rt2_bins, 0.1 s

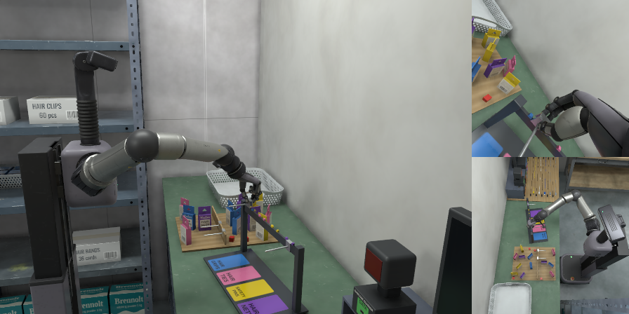R 581 -173 234, 3 1 -100, 98 18 3, 7, tips 13 30 104, 20 50 105, 5 50 105, -8 36 47. Base. Camera 254 -1393 721, 21 94 -26, 98 -22 1

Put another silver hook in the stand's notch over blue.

0 129 128 125 128 128 128 255 128 128 128 128 128 128 128 128 128 128 128 128 128 128 128
